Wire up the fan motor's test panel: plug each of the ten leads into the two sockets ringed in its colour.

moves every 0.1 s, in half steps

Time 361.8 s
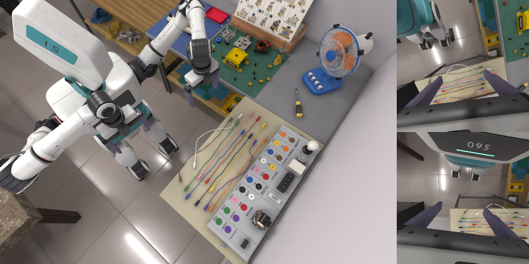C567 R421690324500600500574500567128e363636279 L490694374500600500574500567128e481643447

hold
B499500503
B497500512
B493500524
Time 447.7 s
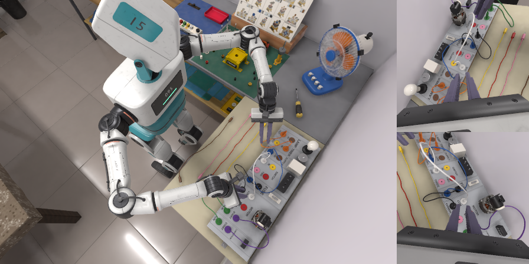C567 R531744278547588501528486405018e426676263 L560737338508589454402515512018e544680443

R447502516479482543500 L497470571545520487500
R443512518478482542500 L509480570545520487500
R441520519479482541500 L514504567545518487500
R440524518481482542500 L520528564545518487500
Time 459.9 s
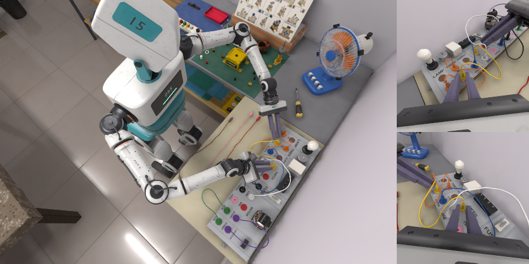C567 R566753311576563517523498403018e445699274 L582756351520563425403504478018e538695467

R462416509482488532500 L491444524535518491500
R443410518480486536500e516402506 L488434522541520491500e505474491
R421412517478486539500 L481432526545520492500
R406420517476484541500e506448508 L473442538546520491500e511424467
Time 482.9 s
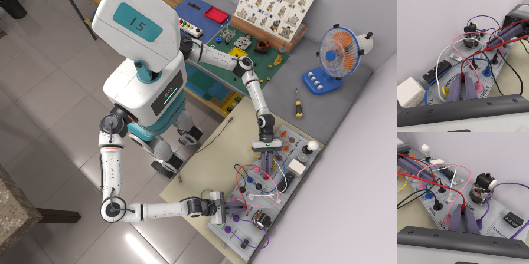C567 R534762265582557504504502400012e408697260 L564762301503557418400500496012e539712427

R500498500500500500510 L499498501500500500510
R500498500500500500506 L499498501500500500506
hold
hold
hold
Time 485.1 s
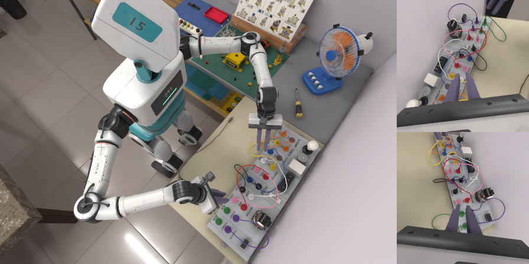C567 R509729273553585500544473414018e399675259 L553728326504588452402514517018e544679432

R425454540469470531507 L456456577539514490500
R425472540470470532500e514460508 L456478577541514488500
R427502538470472532500e517464508 L458508575541516488500
R428534540469472531500 L458538575539516490500
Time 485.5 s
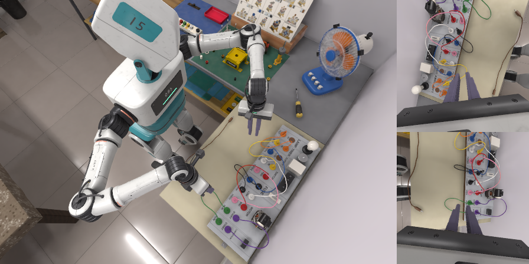C567 R492723282534593489567468434019e400667261 L544723343509597479406516531018e543669431

R428554540469472531500 L459556577539514490500
R429562538469472531500 L462562577538514489500
R429564538469474531500 L462562577538514489500
R428562540469474531500 L462564577538514489500
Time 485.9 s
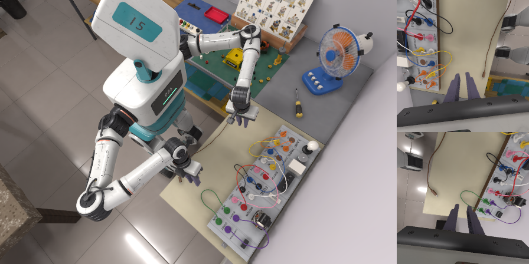C567 R477736290516594471586472458025e409666261 L536735360518598505412513545018e543669429

R428562540469472531500e581492518 L464564578538514489500e499506469
R429564538472472531500e599494528 L464564578538514489500e493504463
R436564537472474531500e613512533 L466562569538514489500e492496452
R447562530471476528500e619532542 L473562559535512489500e492504444
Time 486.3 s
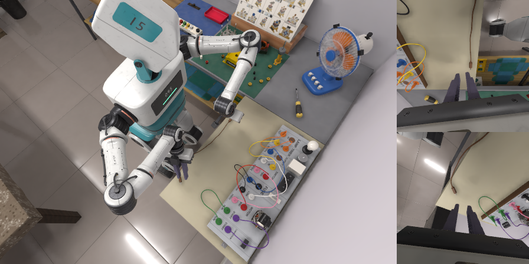C567 R461750299503587451597486482025e430666267 L528750376529591530419507558018e542670421

R463562520476478524500e608542548 L482562540529510492500e489522441
R478558512482482519500 L490560523524508495500
R492548506489490512500 L495548509515506495500
R497532503495496506500 L497530503507502498500
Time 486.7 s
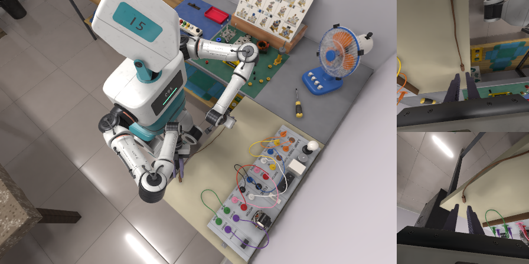C567 R456762302499579439600499496025e449675276 L526762382537582544423501563018e539676410

R499516501 L499516501
hold
hold
hold
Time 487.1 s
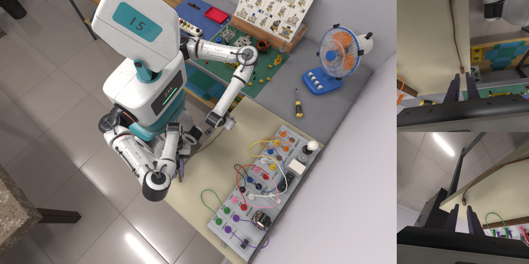C567 R456764302498579438600500497025e450677277 L525764383536582544423500563018e539677409

R500508497 L501508501
R500518494 L503518503
R501524493 L504526504
R503524494 L504526504
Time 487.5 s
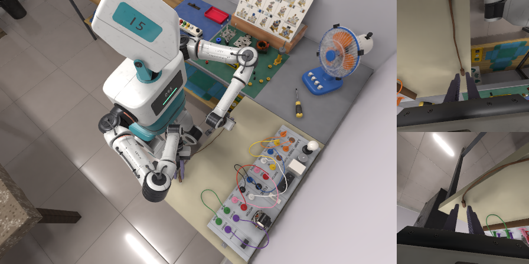C567 R456767301498579438600500497025e450679276 L526767383536582544423500563018e539679409

R500520497 L502520504
R500516497 L500514503
R500510500 L500510500
hold
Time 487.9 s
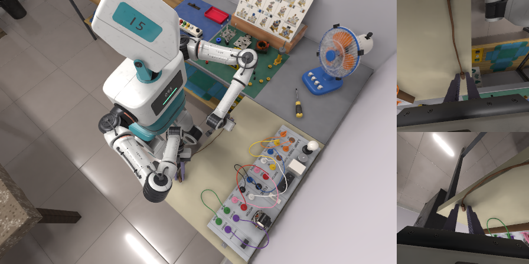C567 R456771300498579438600500497025e450681276 L526771384536582544423500563018e539681409

hold
R500500500500502500475 L500500500500500500482
hold
hold
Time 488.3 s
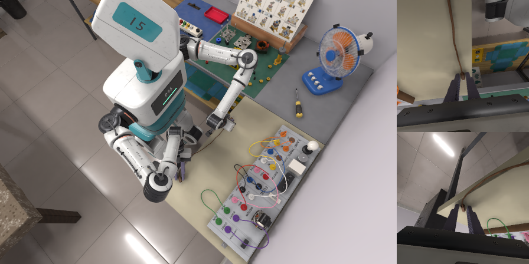C567 R456771300498579438600500496025e450681277 L526771384536582544423500563015e539681409

hold
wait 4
R500500500500500500510
R500500500500500500507
hold
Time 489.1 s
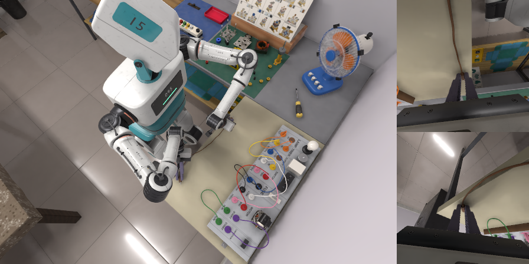C567 R456771300498579438600500496013e450681277 L526771384536582544423500563012e539681409

hold
hold
hold
hold
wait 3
